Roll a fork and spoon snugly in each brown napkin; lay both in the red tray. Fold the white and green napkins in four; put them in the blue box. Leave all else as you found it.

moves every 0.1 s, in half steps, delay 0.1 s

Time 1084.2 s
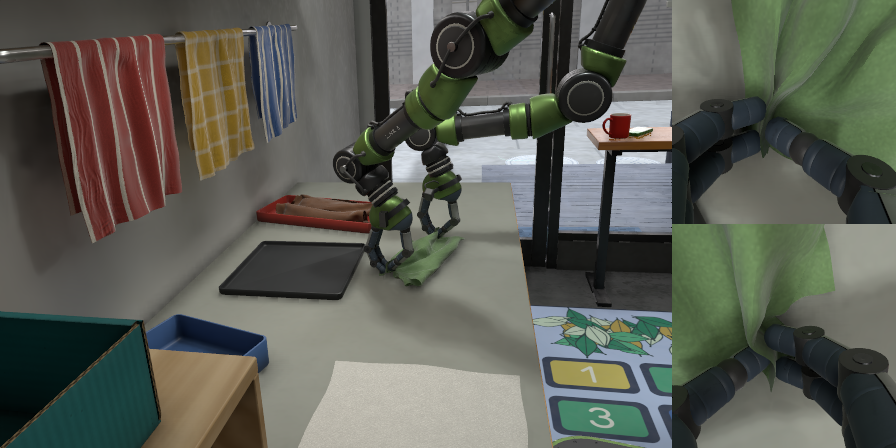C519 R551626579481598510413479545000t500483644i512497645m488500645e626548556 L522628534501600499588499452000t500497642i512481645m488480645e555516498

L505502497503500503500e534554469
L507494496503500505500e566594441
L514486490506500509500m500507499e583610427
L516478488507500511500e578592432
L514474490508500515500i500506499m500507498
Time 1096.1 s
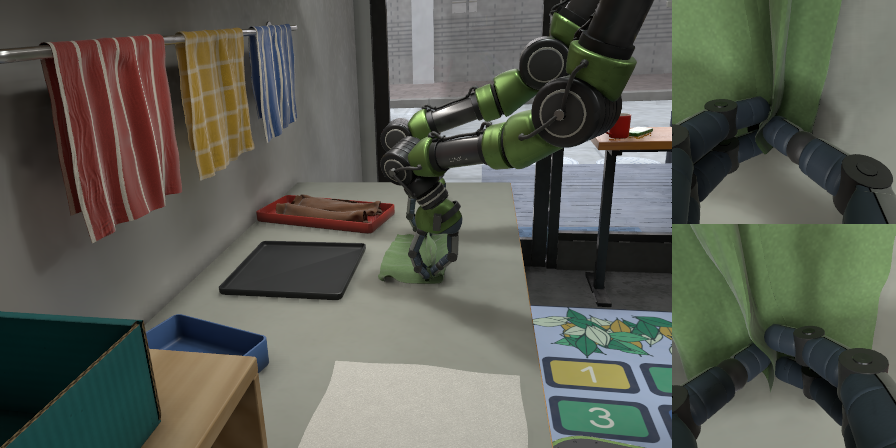C519 R545626581494600502403493524000t500483644i512497645m488500645e605530562 L542627522495600501597506476000t500496643i512483646m488484646e587540469

R504500499 L503500497499500496500
hold
hold
hold
L500500500
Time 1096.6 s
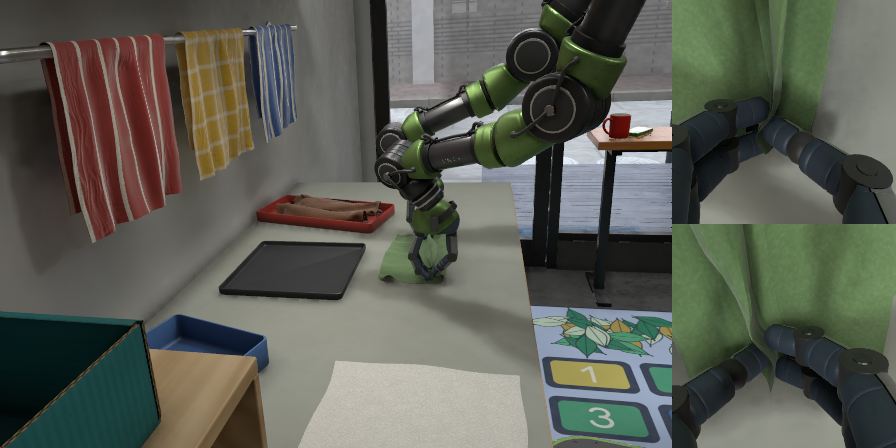C519 R546627581498600501403498524000t500483644i512497645m488500645e601526563 L543627521499600500597501475000t500496643i512483646m488484646e584539470

hold
hold
R504500499500500498500
L502502500
R502500500500500498500t500508498i500498498m500498498 L498504500t500498498i500508498m500507498
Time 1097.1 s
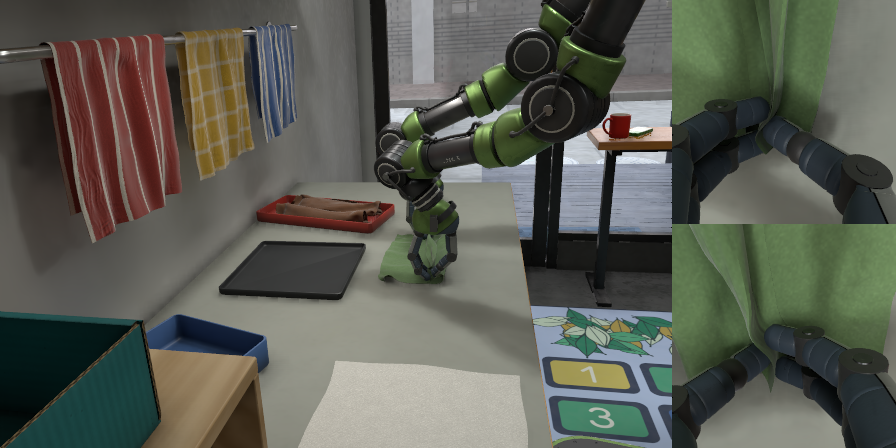C519 R546627581498600500403498524000t500483644i512497645m488500645e600526563 L543627522499600500597501475000t500496643i512483646m488484646e584539471

Rt500504500i500509500m500507500 L492502500t500510502i500505500m500504500
R504500499t500502501i500516501m500513501 L490502500t500518503i500503501m500502501
Rt500500502i500517502m500514502 L488502501t500518503
R501500498t500496502i500515502m500513502 L488500503t500517502i500498501m500497501
R500498498t500495501i500509501m500508501 L488500503t500513501
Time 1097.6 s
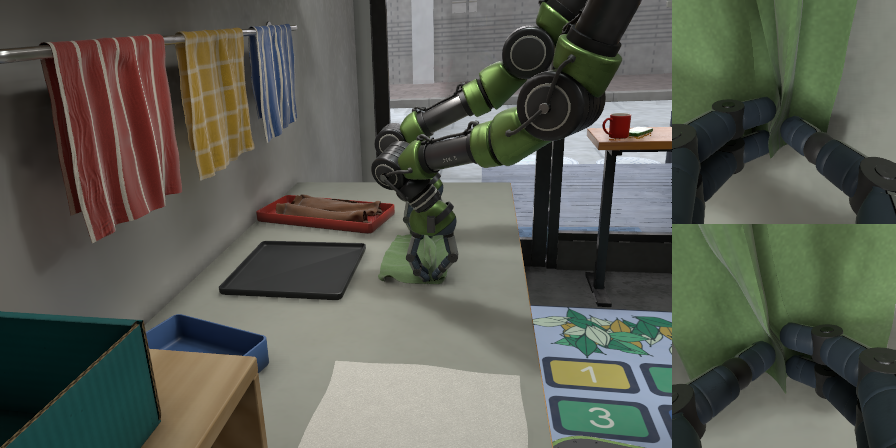C519 R546628581499600500403499524007t500486645i512509646m488510646e599525564 L541627522499600500597501475005t500509645i512487646m488487646e583538472

R498500499t500492501i500508500m500507500 L490500502t500514501i500493501m500492501
R496500501i500506500m500506500 L490500502t500511500i500493500
R496500501t500490501i500508500m500508500 L490500502t500512500i500490500m500490500
R498500500t500490500m500505500 L488500503t500510500i500490500m500490500
R498500500t500489500m500504500 L488500503t500509500i500490500m500489500
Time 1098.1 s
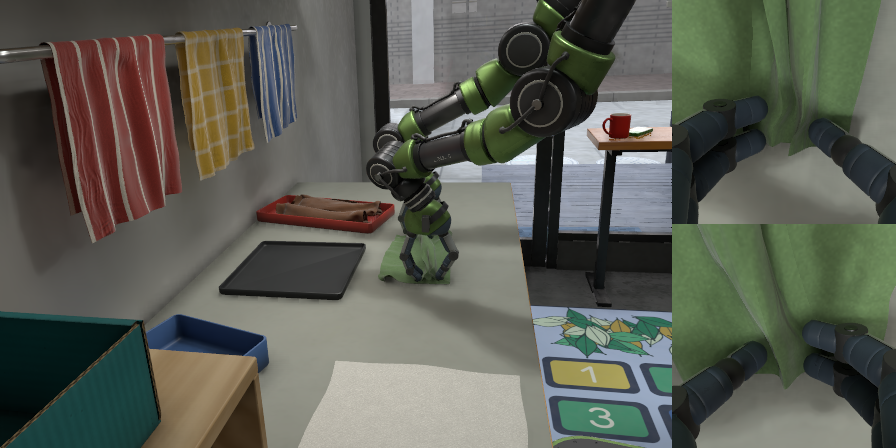C519 R544627581499600500403499524024t500480645i512521646m488520646e597523565 L539627523499600500597501475028t500526645i512480646m488481647e580537473

R498500500t500489500i500504500m500504500 L490500502t500509500i500489500m500489500
R496500501t500490501i500505501m500506501 L490500502t500506500i500491500m500491500
Ri500505501 L490500500t500506500i500496500m500496500
R500498498m500505501 L490500500t500500501i500501500m500501500
Ri500501500m500501500 L490500502t500494500i500505500m500505500
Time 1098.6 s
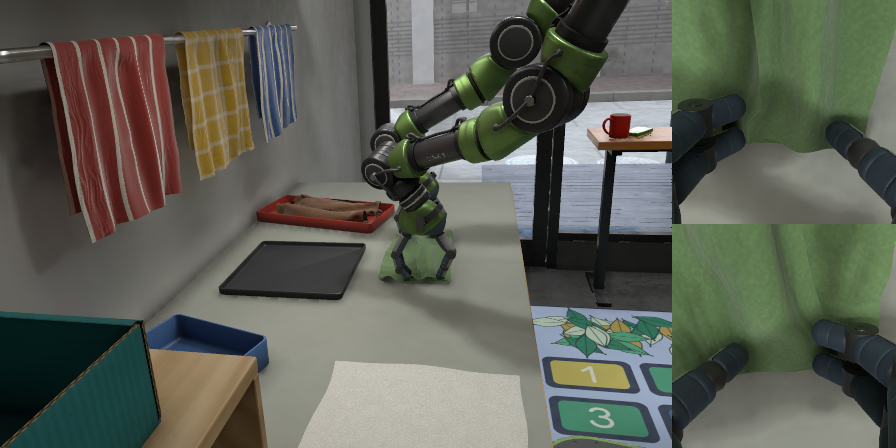C519 R543628582499600500403499524041t500468645i512526646m488526647e592519566 L536627523499600500597501475050t500536645i512468646m488468646e578535475

Rt500504499i500497499m500496499 L492500502t500488499i500508499m500508499
Rt500509498i500493498m500492498 L492500502t500487498i500509499m500508499
Rt500514497i500490498m500490498 L492500502t500494499i500504499m500503499
L492500502t500503500i500496500m500496500
Rt500506499 L494498501t500512502i500487501m500488501
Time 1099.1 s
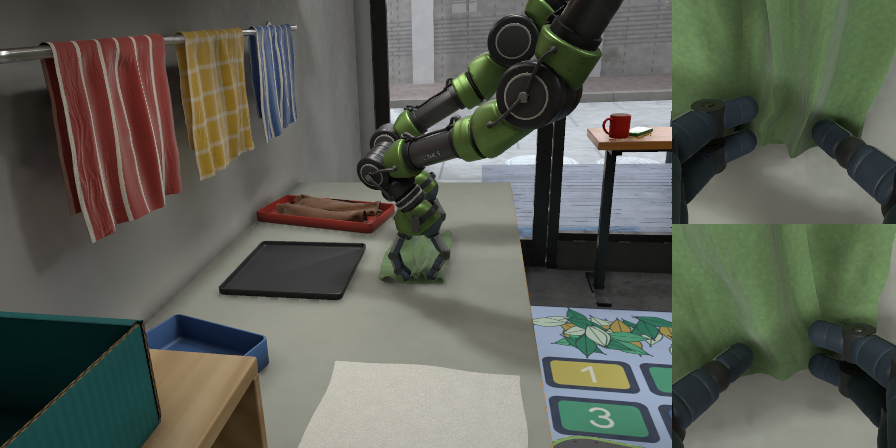C519 R543628582499600500403499524030t500474644i512522645m488521645e592519566 L534628524499600500597501475032t500526644i512477646m488476645e576534476

Rt500501501i500498501 L494498501t500506501i500492501m500493501
Rt500498502m500499501 L494500499t500513501i500488501m500488501
Ri500500501m500500501 L494500499t500511500
Rt500498501 Lt500512500
Ri500500501m500500501 Lt500508500i500496500m500495500
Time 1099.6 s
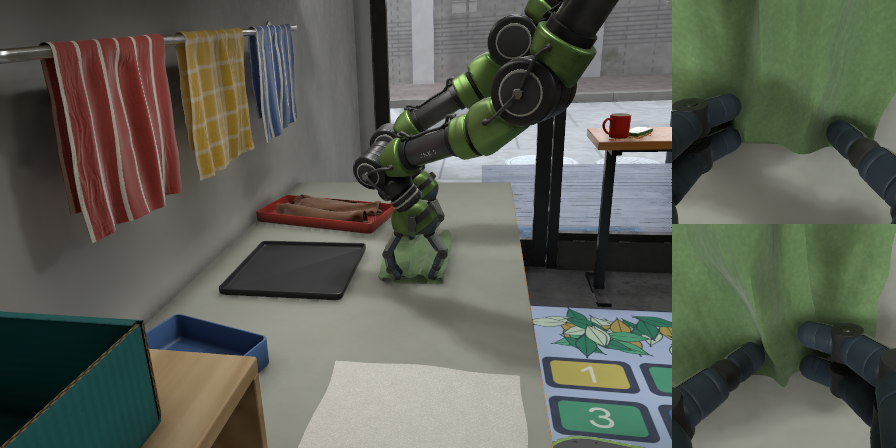C519 R543628582499600500403499524021t500479644i512517645m488517645e592519566 L532627524499600500597501475057t500538645i512464647m488464646e574533477

Li500497500
Rt500498501i500501501 Lt500502501i500497500
R504492499501500504500 L502492500501500504500t500498500i500502500m500502500
R506482499502500508500 L504482499502500508500t500492500i500506500m500506500
R510474498503500512500 L506476499503500512500t500486499i500510499m500510499
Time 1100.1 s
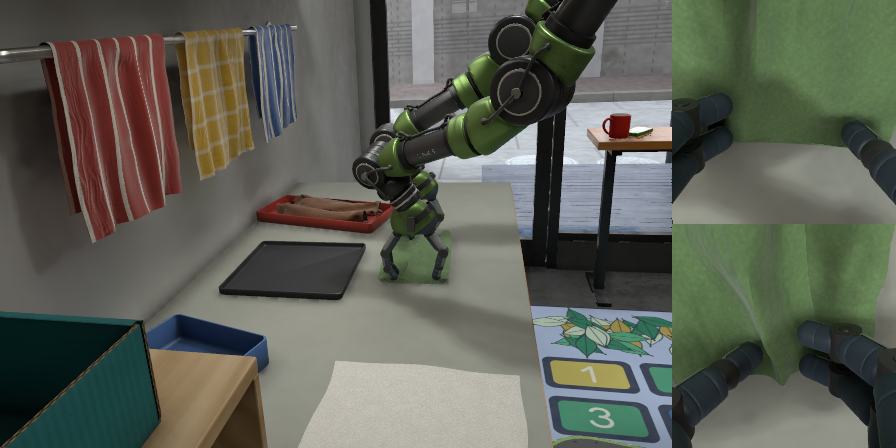C519 R543627582499600500403499524022t500478645i512517646m488517646e593520565 L532627524499600500597501475067t500545646i512461646m488460646e574533477

R510470498503500514500 L507474496503500514500t500486499i500510499m500511499
R510478498t500495500i500509500m500510500 L507480496t500501500i500496500m500496500
R505488497501500506500
Ri500508500 Lt500508501
hold
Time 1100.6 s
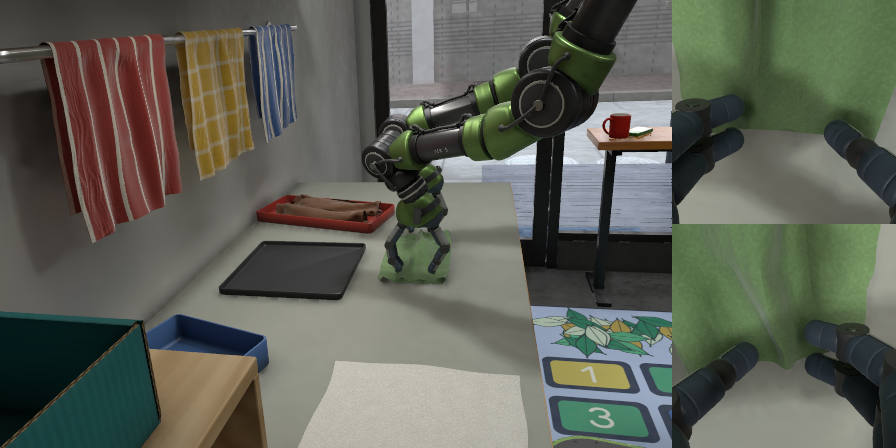C519 R544623581492600502403492524032t500474645i512523646m488523646e607531562 L533623524492600502597508476054t500536645i512465646m488465646e581537473

R500498500
L502498500
hold
hold
L504498499
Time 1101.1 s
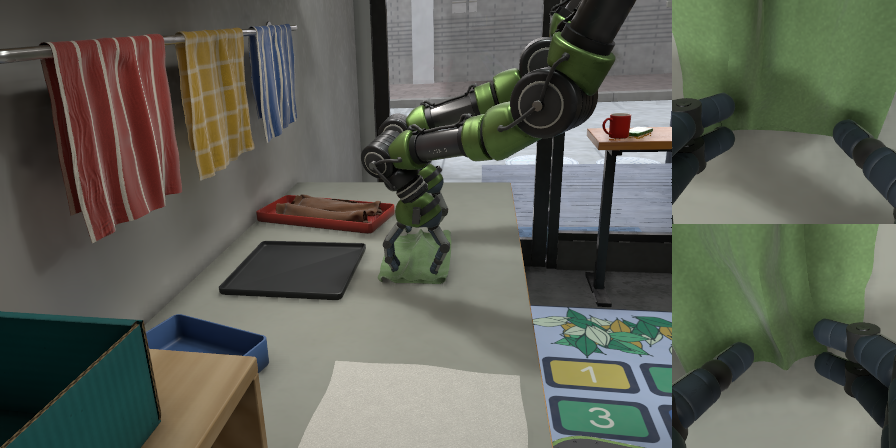C519 R544623582492600502403491524037t500472645i512527647m488527646e607531561 L533623524492600502597508476061t500540646i512462646m488461646e581537473

R502498500
hold
L502498500
hold
hold
R500488490501500504500t500499500i500501500m500501500 L499488488503504505500
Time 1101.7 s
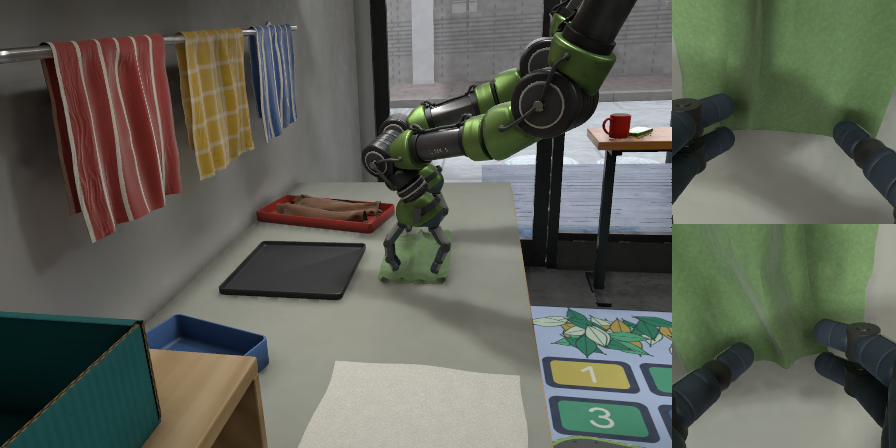C519 R544623582492600502403491524038t500472645i512527647m488527646e608531561 L533623524492600502597508476061t500540646i512462646m488461646e581537473

R497480478502500508500t500498500i500502500m500502500 L495476479504510509500
R495474470503500512500 L495468468503514514500
R494474465503500512500t500497500i500503500m500503500 L492466465503516514500t500501500i500499500m500499500
R489480453 L492472459503520512500
R482488443t500497500i500503500m500503500 L488478451504524509500i500498500m500498500
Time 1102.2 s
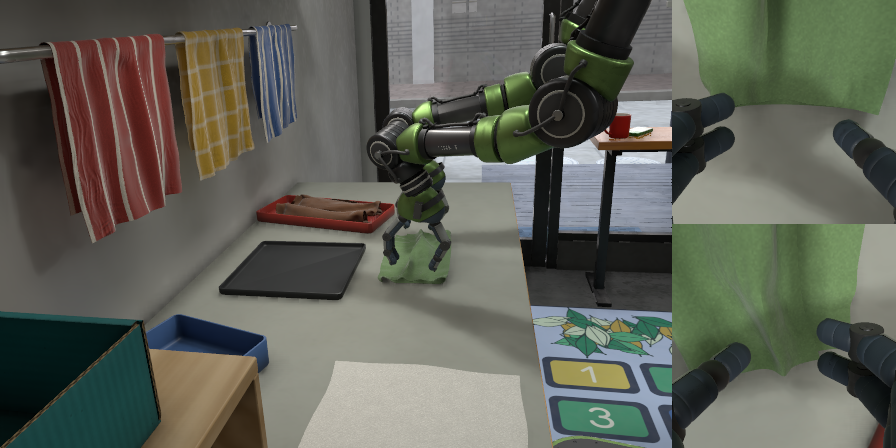C519 R542619577486599503404485524042t500470645i512529647m488529646e613535558 L531618519485599505594516468062t500540646i512462646m488461646e586540467

R479494435 L488482447504528507500t500501500
R477496429t500497500i500503500m500503500 L485484446501528506500t500501500
R479496427 L487484446501530506500i500499500
R481496430 L488486447501528506500t500501500
R487496452 L493490463501520504500
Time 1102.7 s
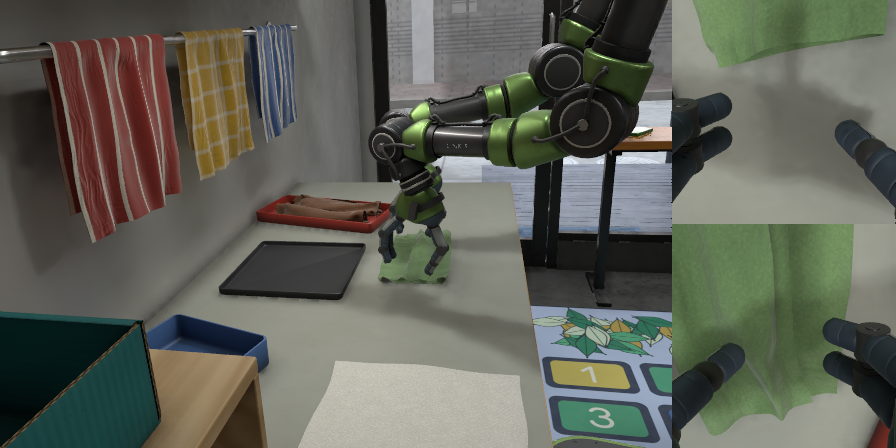C519 R538618563485599504404485524049t500466645i512532647m488532646e611534554 L528615509482598511585521451064t500541646i512460646m488460646e591542461

L497494480
R498498490
hold
hold
hold
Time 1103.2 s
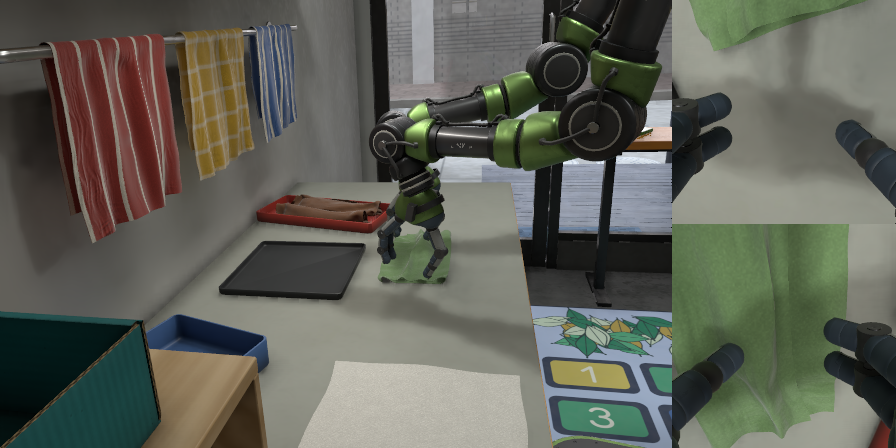C519 R536618559485599504404484524050t500466645i512533647m488533646e609533552 L527614505482598512581522445065t500542646i512460646m488460646e593543458

hold
R514508489499500496500t500498500i500502500m500502500
R522518480498500492500t500497500i500503500m500503500
R530526472499500488500i500503500
R528528471499500486500
R521524476497500488500
